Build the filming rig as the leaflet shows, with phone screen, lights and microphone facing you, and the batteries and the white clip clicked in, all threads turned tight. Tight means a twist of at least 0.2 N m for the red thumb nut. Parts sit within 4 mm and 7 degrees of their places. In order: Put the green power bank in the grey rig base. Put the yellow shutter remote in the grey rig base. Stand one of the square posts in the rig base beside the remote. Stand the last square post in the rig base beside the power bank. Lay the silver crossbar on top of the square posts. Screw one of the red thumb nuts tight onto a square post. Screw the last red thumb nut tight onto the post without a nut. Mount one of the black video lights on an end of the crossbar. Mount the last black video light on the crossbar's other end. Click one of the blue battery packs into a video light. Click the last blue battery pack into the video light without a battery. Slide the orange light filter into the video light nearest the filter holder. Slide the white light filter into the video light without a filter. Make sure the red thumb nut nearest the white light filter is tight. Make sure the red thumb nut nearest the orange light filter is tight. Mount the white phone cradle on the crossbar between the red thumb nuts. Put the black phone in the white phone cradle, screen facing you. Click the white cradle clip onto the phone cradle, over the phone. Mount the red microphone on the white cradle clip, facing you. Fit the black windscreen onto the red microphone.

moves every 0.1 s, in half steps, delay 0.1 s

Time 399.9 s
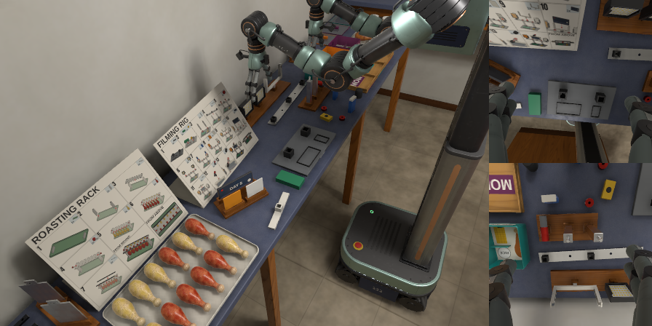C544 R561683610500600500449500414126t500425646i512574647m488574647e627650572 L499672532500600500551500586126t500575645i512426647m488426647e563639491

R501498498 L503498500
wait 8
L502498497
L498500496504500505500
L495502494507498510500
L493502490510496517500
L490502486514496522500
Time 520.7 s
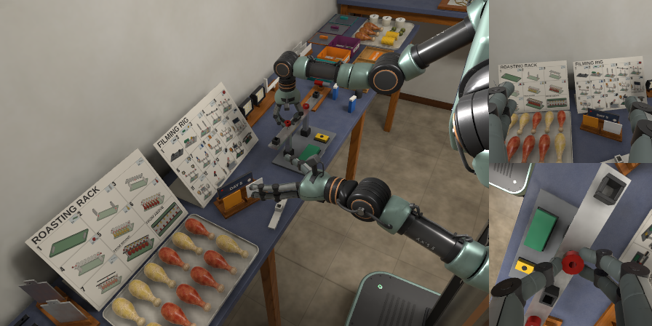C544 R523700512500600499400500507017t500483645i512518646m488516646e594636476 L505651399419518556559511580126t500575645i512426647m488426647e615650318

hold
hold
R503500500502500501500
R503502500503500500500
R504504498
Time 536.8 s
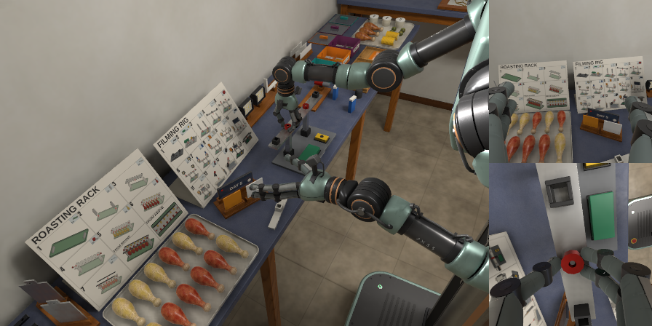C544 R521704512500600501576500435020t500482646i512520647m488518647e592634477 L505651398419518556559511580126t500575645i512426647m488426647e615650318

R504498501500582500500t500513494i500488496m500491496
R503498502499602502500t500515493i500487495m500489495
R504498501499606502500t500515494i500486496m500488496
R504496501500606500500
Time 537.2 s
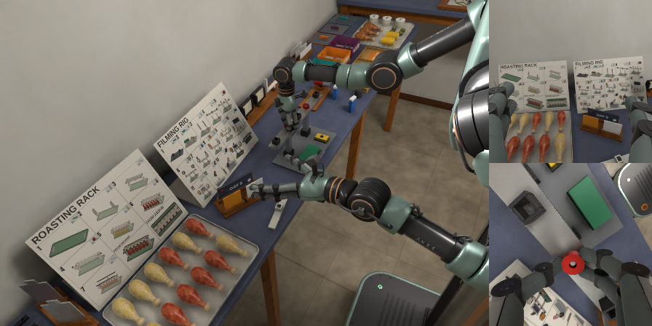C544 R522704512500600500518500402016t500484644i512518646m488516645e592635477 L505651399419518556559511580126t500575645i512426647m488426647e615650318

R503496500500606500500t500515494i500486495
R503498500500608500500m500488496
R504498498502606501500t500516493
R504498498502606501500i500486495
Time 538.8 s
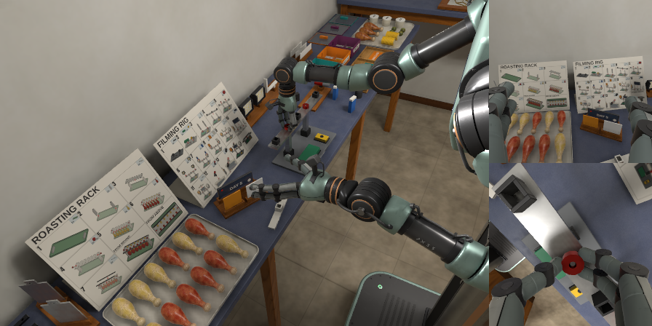C544 R522705512500600500479500598015t500484644i512517646m488515646e593635476 L505651398419518556559511580126t500575645i512426647m488426647e615650318

R501498498502606501500
R500498500502604501500
R500498500500604500500
R500498500500604500500
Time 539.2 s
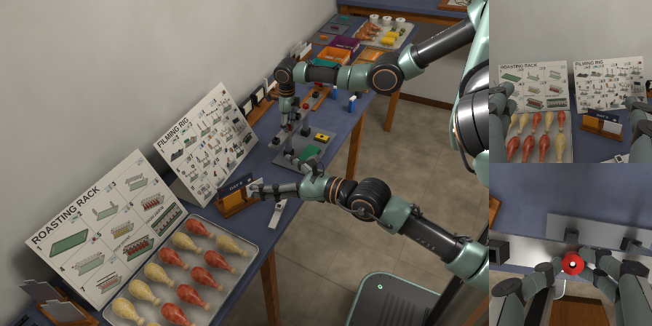C544 R522705511500600500554500584015t500484644i512517646m488515646e592635476 L505651398419518556559511580126t500575645i512426647m488426647e615650318

R502498501500604500500
R502498501500604500500
R502498501500604500500
R502498501502606501500
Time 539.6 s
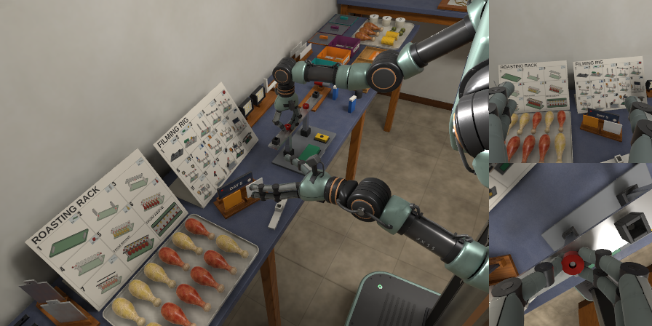C544 R521705512500600500597500522015t500484644i512517646m488515646e592634477 L505651398419518556559511580126t500575645i512426647m488426647e615650318

R502498501502598501500
R503498500500562500500
hold
hold
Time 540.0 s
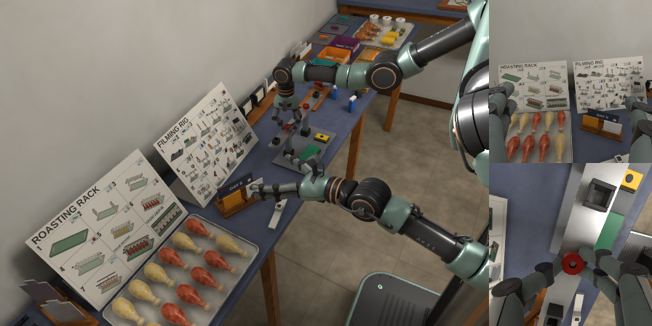C544 R521705512501600500597500475015t500484644i512517646m488515646e592634477 L505651398419518556559511580126t500575645i512426647m488426647e615650318

hold
Rt500510496i500491497m500492497
Rt500499500i500499500m500499500
Rt500499500i500501500m500501500
Rt500498500i500503500m500503500
Rt500497500i500504500m500504500
Rt500497500i500504500m500504500
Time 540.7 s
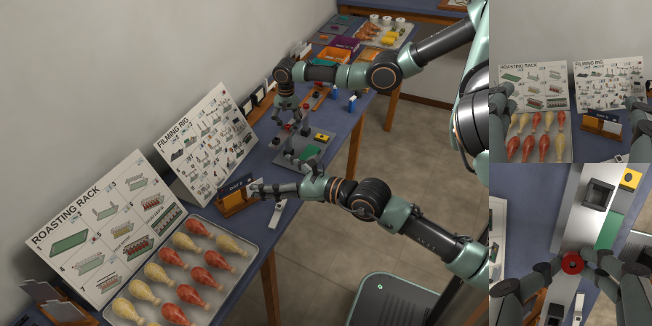C544 R521705512501600500597500476022t500481645i512521646m488519646e592634477 L505651398419518556559511580126t500575645i512426647m488426647e615650318

Rt500497500
Ri500501500
hold
Rt500499500m500501500
R503496500t500498500m500502500
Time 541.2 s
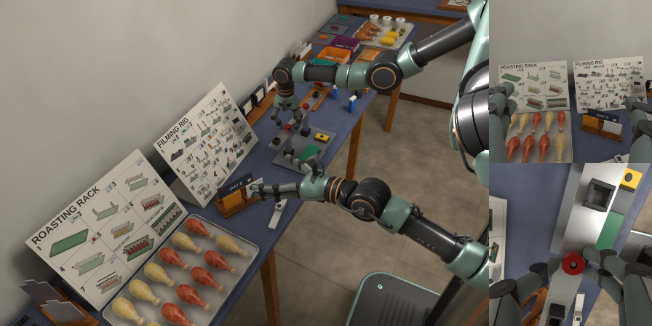C544 R521705512500600500597500476027t500478645i512523646m488521646e592634477 L505651398419518556559511580126t500575645i512426647m488426647e615650318

hold
R503496500500478500500
R503496500500436500500
R502496497500406500500
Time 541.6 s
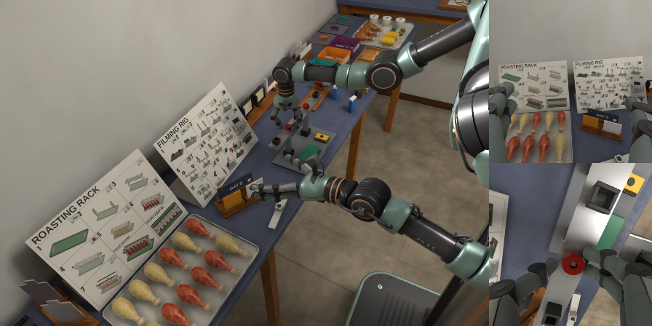C544 R521704512500600500600500497030t500476645i512523646m488523646e592634477 L505651398419518556559511580126t500575645i512426647m488426647e615650318

R502498497500398500500
R504498498500394500500
R506496499500394500500
R506496499500394500500
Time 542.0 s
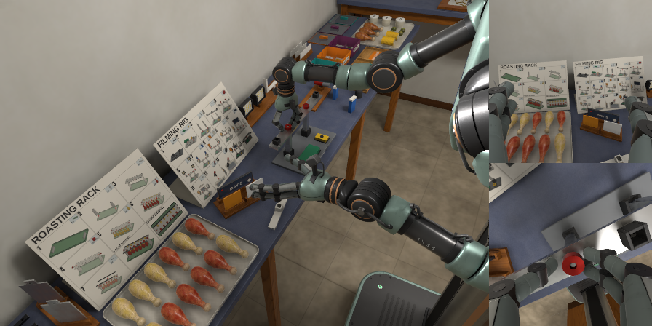C544 R522704512500600501574499567030t500476645i512523646m488523646e592635476 L505651398419518556559511580126t500575645i512426647m488426647e615650318

R504496498500394500500
R504496498500392500500
R504498498500394500500
R504498501500396500500
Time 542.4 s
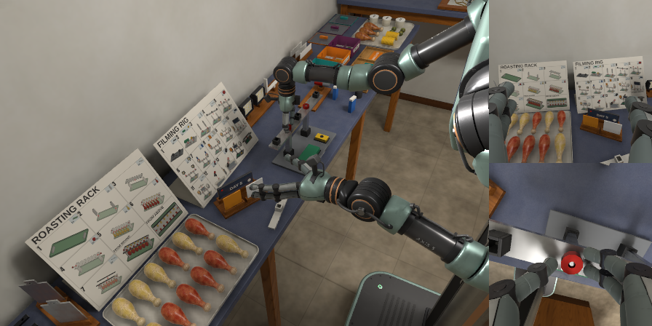C544 R522704511500600501506499600030t500476645i512523646m488523646e593636476 L505651398419518556559511580126t500575645i512426647m488426647e615650318

R504498501500394500500
R504498501498396499500
R504498501498394499500
R503498502500396500500
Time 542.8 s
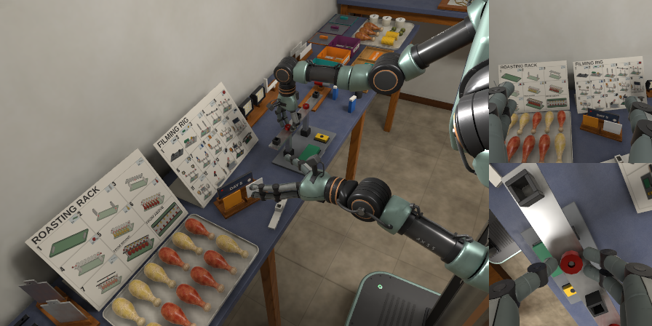C544 R522704512500600500434500575030t500476645i512523646m488523646e593636476 L505651398419518556559511580126t500575645i512426647m488426647e615650317

R503498502500394500500
R502498501500394500500
R502498501500396500500
R502498501500396500500
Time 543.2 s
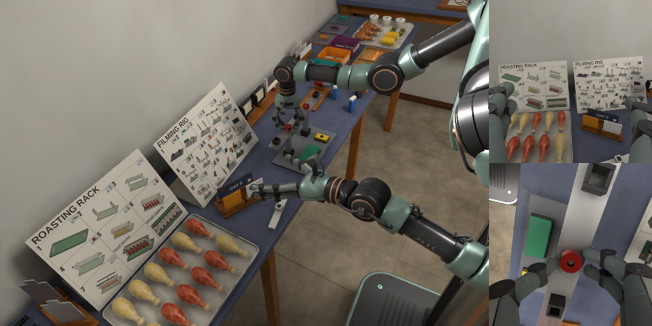C544 R522704512500600500400500507030t500476645i512523646m488523646e593636476 L505651398419518556559511580126t500575645i512426647m488426647e615650317

R502498501500394500500
R502498501500396500500
R502498501500396500500
R500496500500394500500
